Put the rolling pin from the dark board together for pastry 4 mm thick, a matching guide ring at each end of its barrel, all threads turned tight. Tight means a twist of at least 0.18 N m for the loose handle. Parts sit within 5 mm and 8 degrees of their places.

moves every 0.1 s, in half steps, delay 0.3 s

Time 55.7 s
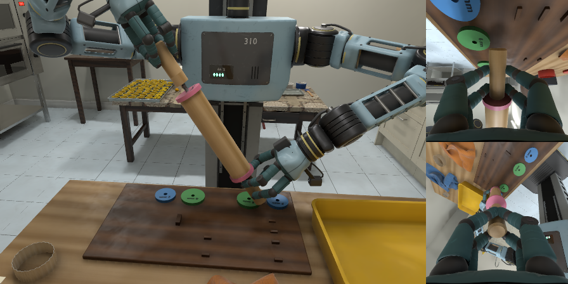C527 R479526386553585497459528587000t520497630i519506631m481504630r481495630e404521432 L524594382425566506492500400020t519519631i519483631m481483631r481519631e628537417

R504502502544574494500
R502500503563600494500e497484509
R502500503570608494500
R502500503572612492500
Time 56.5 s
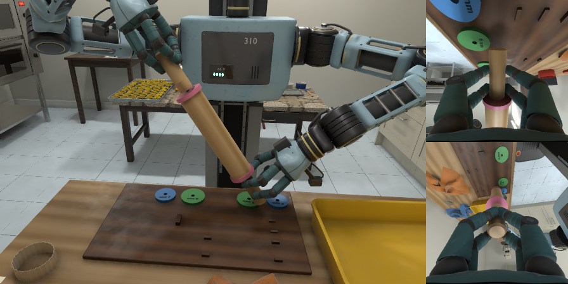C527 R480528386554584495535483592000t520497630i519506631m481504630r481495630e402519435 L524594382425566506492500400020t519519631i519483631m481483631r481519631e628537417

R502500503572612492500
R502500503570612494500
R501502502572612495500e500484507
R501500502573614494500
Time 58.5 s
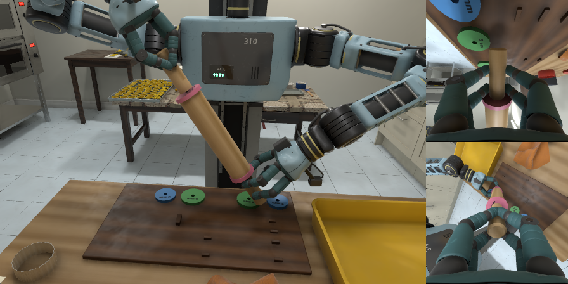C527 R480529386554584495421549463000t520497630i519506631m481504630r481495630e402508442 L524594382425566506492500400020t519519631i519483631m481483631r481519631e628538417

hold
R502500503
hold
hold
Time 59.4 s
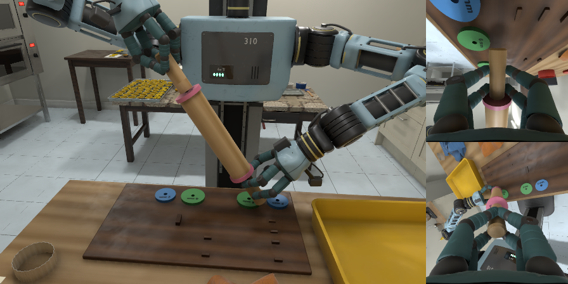C527 R480529386554584495424551541000t520497630i519506631m481504630r481495630e403505444 L524594382425566506492500400020t519519631i519483631m481483631r481519631e628537417

Rt499488502i500512502m500513502r500488502
Ri500510502m500511502r500493501
Rt500499500i500505501m500506501
R499498503497494499500i500501500m500501500
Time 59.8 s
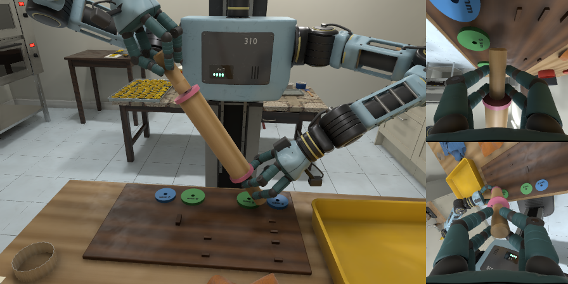C527 R480529386554584495424551541013t519485631i519514630m481512630r481486630e403505444 L524594382425566506492500400020t519519631i519483631m481482631r481518631e628537417

R499498503477464501500i500499500
R499498503455430504500i500498500
R499498503438404505500m500499500
R501498502432394507500e499512491
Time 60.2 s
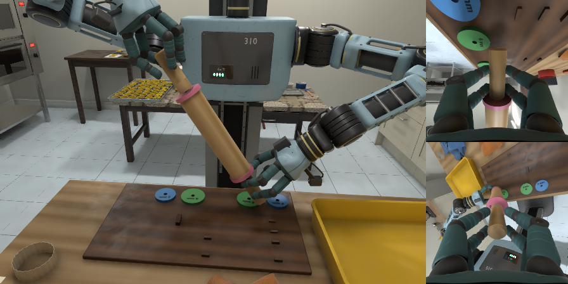C527 R480529386554584496423551538021t519482631i519520631m481519631r481482631e403505444 L524594382425566506492500400020t519519631i519483631m481482631r481519631e628537417

R501498502431392505500
R499500503430392506500
R499500503431392505500
R499498503431392505500e499514491
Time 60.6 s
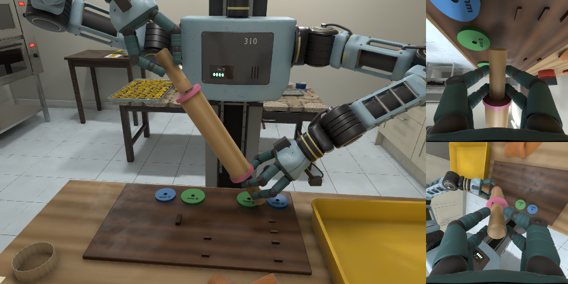C527 R480529386554584496418551473020t519482631i519518631m481518631r481482631e402507442 L524594382425566506492500400020t519519631i519483631m481483631r481519631e628537417

R501498502430392506500
R502498503430392506500
R501500504430392506500e502512489
R499500503431392505500
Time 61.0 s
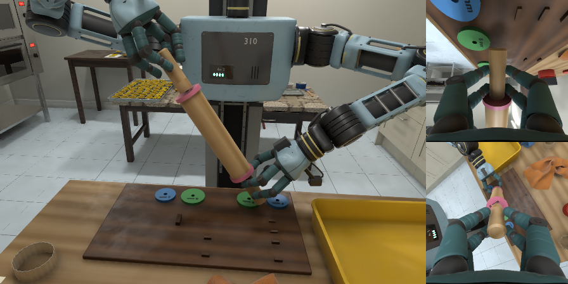C527 R480529385554584495463519409019t519482631i519518631m481518631r481482631e402510440 L524594382425566506492500400020t519519631i519483631m481483631r481519631e628537417

R499500503431392505500
R501498502431392508500e502508492
R502498503431392508500
R502498503430392506500
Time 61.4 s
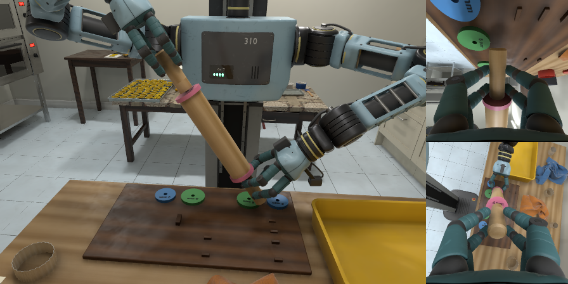C527 R480529386554584495527478406019t519482631i519518631m481518631r481482631e402513439 L524594382425566506492500400020t519519631i519483631m481482631r481519631e628537417

R499500503430390506500
R499500503430390506500
R499498503431392508500e503508491
R501498502431392508500
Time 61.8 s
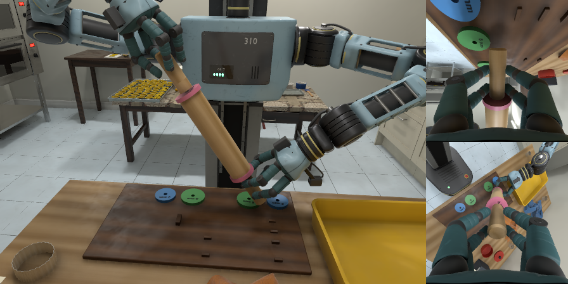C527 R480529386554584495575449458019t519482631i519518631m481518631r481482631e402515438 L524594382425566506492500400020t519519631i519483631m481482631r481519631e628537417

R502498503430392506500
R502500503431392505500
R501500504431392505500e503512491
R499500503431392508500
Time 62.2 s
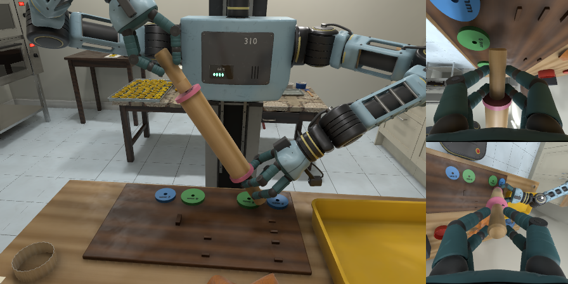C527 R480529386554584495580451534019t519482631i519518631m481518631r481482631e402517436 L524594382425566506492500400020t519519631i519483631m481482631r481519631e628537417

R499498503430392506500
R501498502430392506500
R501498502430392506500e505510489
R501498502434398506500
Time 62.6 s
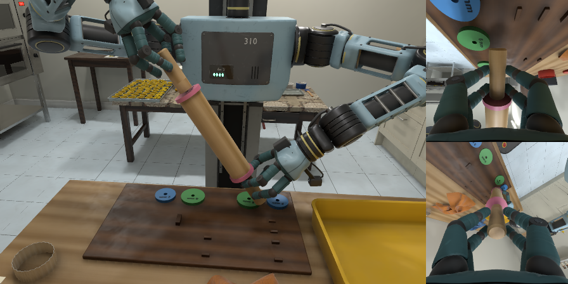C527 R480529386554584496546475585019t519482631i519518631m481518631r481482631e402519435 L524594382425566506492500400020t519519631i519483631m481482631r481519631e628537417

R501498504453428505500
R501500504
R501500504491488501500
hold
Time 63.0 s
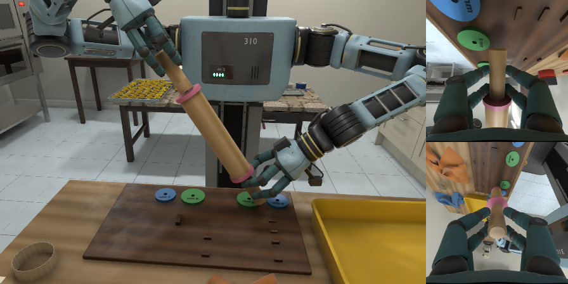C527 R480529385554584496485515598019t519482631i519518631m481518631r481482631e403521434 L524594382425566506492500400020t519519631i519483631m481482631r481519631e628537417

hold
Rt500504500i500495500m500495500r500505500
hold
Rt500504500i500495500m500495500r500505500
Rt500504500i500495500m500495500r500505500
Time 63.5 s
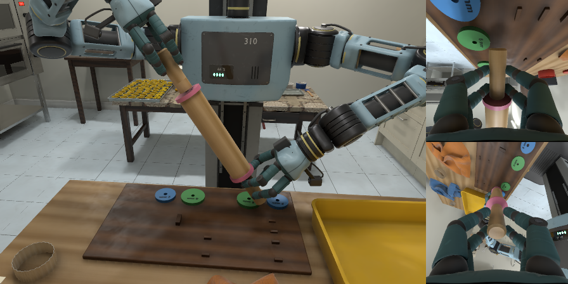C527 R480529386554584495476521595019t519482631i519518631m481518631r481482631e403522434 L524594382425566506492500400020t519519631i519483631m481482631r481519631e628537417

Rt500504500i500495500m500495500r500505500
Rt500504500i500495500m500495500r500505500
Rt500504500i500495500m500495500r500505500
Rt500504500i500494500m500495500r500505500
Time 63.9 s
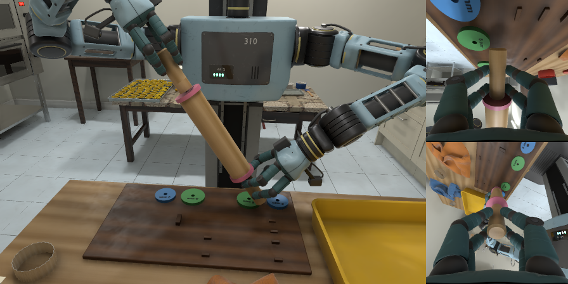C527 R480529386554584495476521595007t519488631i519512631m481512631r481488631e403522434 L524594382425566506492500400020t519519631i519483631m481482631r481519631e628537417

Rt500505500m500495499r500506499
Rt500501500i500496499m500497499r500503499
Rt500513493i500479488m500479489r500521489
Rt500524485i500464474m500464475r500536475
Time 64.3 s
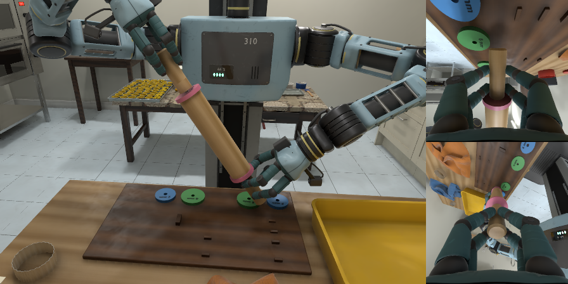C527 R480529386554584495476521595001t519491631i519508632m481509632r481491632e403522434 L524594382425566506492500400020t519519631i519483631m481482631r481519631e628537417

R501498502504506499500t500530479i500457462m500458463r500543463
R499498503523536499500t499527481m500460464
R499498503545572496500
R499498503562596495500e497484509 L501498502499500503500
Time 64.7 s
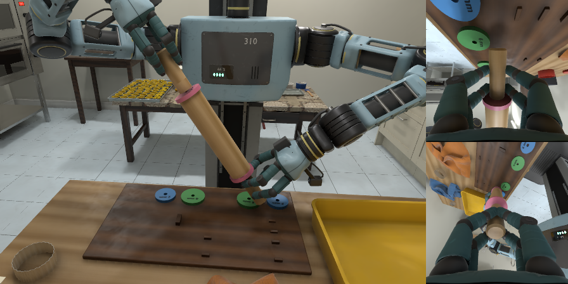C527 R480529386554584495477520595000t520496629i519505631m481504630r481494631e403522434 L524594382425566506492500400020t519519631i519482631m481483631r481519631e628537417

R499498503568606493500
R499498503570608494500
R499498503570610494500
R501498502570610494500
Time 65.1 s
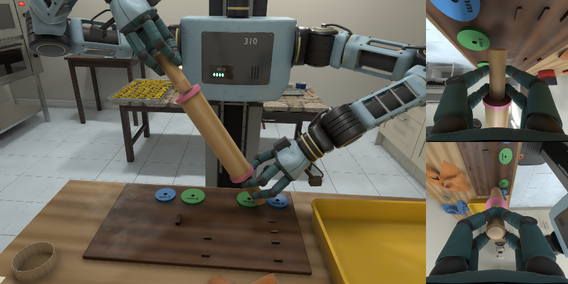C527 R480529386554584496525489596000t520496629i519505631m481504630r481495631e402520435 L524594382425566506492500400020t519519631i519483631m481483631r481519631e628537417

R501498502569610495500e498484508
R499498503570610494500 L501496504
R499498503570608494500
R501498504570608494500
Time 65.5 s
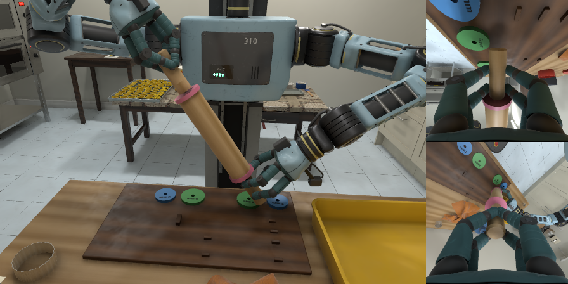C527 R480529385554584495575455548000t520496629i519505631m481504630r481495631e402518436 L524594382425566506492500400020t519519631i519483631m481483631r481519631e628537417

R499498503570610494500e500484507
R499498503570610494500
R499498503570610494500
R501498504570610494500
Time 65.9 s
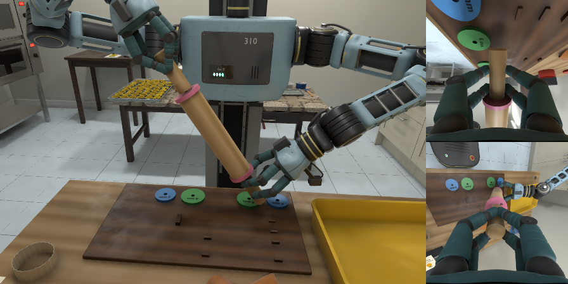C527 R480529386554584496580447473000t520496629i519505631m481504630r481495631e402515437 L524594382425566506492500400020t519519631i519483631m481482631r481519631e628537417

R499498503570610494500e501482509
R499498503570610494500
R499500503569608495500
R501498504569608495500
